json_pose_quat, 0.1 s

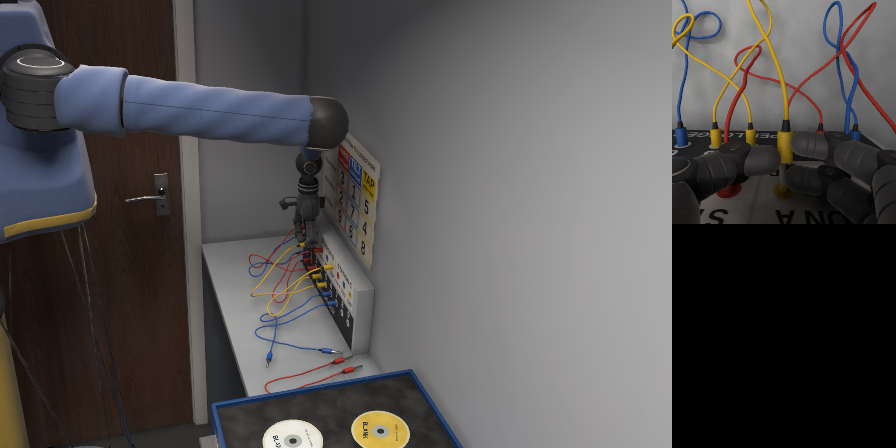R 768 -65 160, 1 -1 -100, 23 97 -1, 5, tips 0 -14 158, 15 14 160, -15 12 158. Base. Camera -65 -1661 1144, 45 77 -45, 88 -48 6
{"arm": {"position": [0.768, -0.065, 0.160], "rotation": [0.005, 0.114, 0.993, -0.004], "gripper": 0.005, "thumb": [0.000, -0.014, 0.158], "index": [0.015, 0.014, 0.160], "middle": [-0.015, 0.012, 0.158]}, "base": [0.000, 0.000, 0.000]}

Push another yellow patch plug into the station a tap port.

{"arm": {"position": [0.760, -0.064, 0.158], "rotation": [0.003, 0.113, 0.994, -0.005], "gripper": 0.000, "thumb": [0.000, -0.010, 0.155], "index": [0.015, 0.010, 0.158]}}
